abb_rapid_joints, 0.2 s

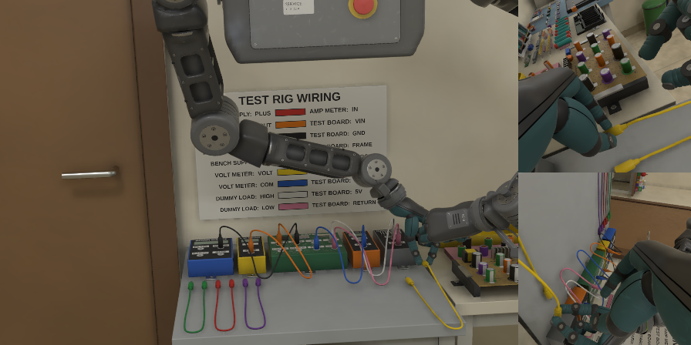R joints -15 69 -90 108 -113 -57 62, 87 -238 128, 87 -1 -50, 0 100 -1, 13, tips 15 27 124, 15 67 126, 6 43 74, -10 40 66. L joints 24 -4 -92 70 42 -39 -8, 169 -236 56, -20 0 -98, -6 100 1, 0, tips 15 -36 125, 16 -57 126, 6 -44 68, -10 -40 59. Torso joints 589. Base. Camera -1296 153 610, 97 -3 -23, -4 -100 -4
T_ROB_R: MoveAbsJ [-15.5,68.8,-89.6,107.9,-113.2,-57.1,62.2], vmax, fine, tool0;
T_ROB_R: g_MoveTo 13.4;
T_ROB_R: Set_thumb [15.1,26.7,124.4];
T_ROB_R: Set_index [15.2,67.0,125.6];
T_ROB_R: Set_middle [5.8,43.2,74.4];
T_ROB_R: Set_ring [-9.7,40.2,65.7];
T_ROB_L: MoveAbsJ [24.2,-3.7,-91.7,69.6,42.4,-38.8,-8.2], vmax, fine, tool0;
T_ROB_L: g_MoveTo 0.0;
T_ROB_L: Set_thumb [14.9,-36.0,124.6];
T_ROB_L: Set_index [16.3,-57.1,126.0];
T_ROB_L: Set_middle [6.2,-44.0,67.9];
T_ROB_L: Set_ring [-9.7,-40.4,59.3];
Set_torso [589.3];
Set_base [0.0,0.0,0.0];

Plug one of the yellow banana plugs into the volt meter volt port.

T_ROB_R: MoveAbsJ [-14.9,68.7,-89.3,107.6,-113.1,-56.5,62.9], vmax, fine, tool0;
T_ROB_R: g_MoveTo 13.3;
T_ROB_R: Set_thumb [15.2,26.6,124.3];
T_ROB_R: Set_index [14.8,67.0,125.2];
T_ROB_R: Set_middle [5.7,43.2,74.5];
T_ROB_R: Set_ring [-9.8,40.2,65.8];
T_ROB_L: MoveAbsJ [26.0,-3.9,-89.5,69.0,58.3,-42.5,-15.7], vmax, fine, tool0;
T_ROB_L: Set_thumb [15.9,-46.9,121.4];
T_ROB_L: Set_index [17.8,-46.5,122.6];
T_ROB_L: Set_middle [6.2,-44.0,65.7];
T_ROB_L: Set_ring [-9.7,-41.3,57.2];
Set_base [0.0,0.1,0.0];
